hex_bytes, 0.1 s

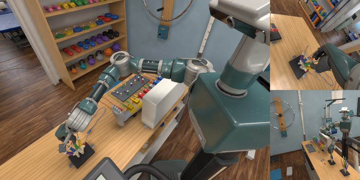R -316 629 313, 2 100 4, -98 1 20, 17, tips 15 31 124, 21 63 125, 4 63 125, -13 64 121, -27 65 109. Base. Camera 1577, 0 68 73, 100 1 0

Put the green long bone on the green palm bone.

7F27FB702800800800C8C80080080080080C80080080080080080080080080C800800800800
